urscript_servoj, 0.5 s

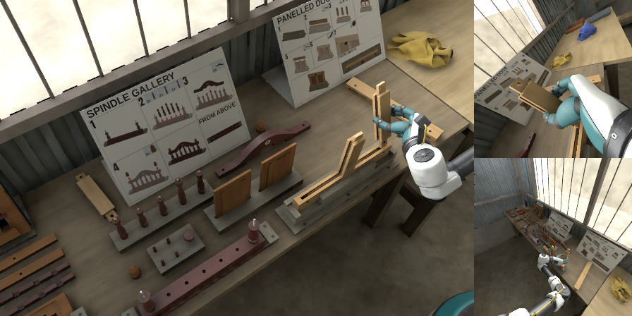R joints -13 53 85 -6 -110 -166, 203 -720 196, 9 -91 -40, -100 -8 -4, 33, tips 15 22 124, 23 70 126, 6 70 125, -10 43 56, -22 42 50. Torso joints 426. Base. Camera 935 -327 1051, -32 -48 -82, -83 56 0
servoj([-0.2286, 0.9258, 1.4779, -0.1126, -1.9261, -2.8931])
rq_move(167)
set_thumb([0.015, 0.022, 0.124])
set_index([0.023, 0.070, 0.126])
set_middle([0.006, 0.070, 0.125])
set_ring([-0.010, 0.043, 0.056])
set_little([-0.022, 0.042, 0.050])
set_torso([0.426])
set_base([0.000, 0.000, 0.0000])

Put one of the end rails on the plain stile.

servoj([-0.1113, 0.8468, 1.3553, -0.2221, -1.9300, -2.9627])
rq_move(206)
set_thumb([0.017, 0.044, 0.118])
set_index([0.023, 0.058, 0.123])
set_middle([0.006, 0.059, 0.121])
set_ring([-0.011, 0.042, 0.056])
set_little([-0.021, 0.041, 0.051])
set_base([0.000, 0.000, 0.0005])
